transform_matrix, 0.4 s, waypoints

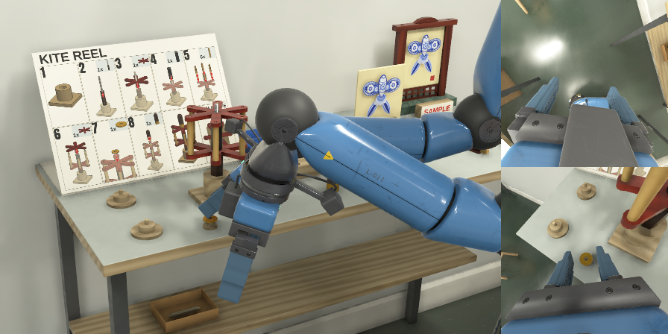R 625 -236 52, 67 -23 -70, -33 -94 -1, 44. L 561 171 155, 26 -4 -97, -14 -99 0, 94. Base. Camera 525 1033 675, 2 -92 -40, -100 -3 1
right matrix: 0.662 -0.335 0.670 0.625 -0.239 -0.942 -0.234 -0.236 0.710 -0.006 -0.704 0.052; gripper: 0.044
left matrix: 0.956 -0.142 0.258 0.561 -0.136 -0.990 -0.041 0.171 0.261 0.004 -0.965 0.155; gripper: 0.094
base: 0.000 0.000 0.000

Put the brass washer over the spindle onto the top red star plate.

right matrix: 0.662 -0.335 0.671 0.632 -0.240 -0.942 -0.233 -0.238 0.710 -0.007 -0.704 0.031
left matrix: 0.956 -0.142 0.258 0.561 -0.136 -0.990 -0.041 0.171 0.261 0.004 -0.965 0.154
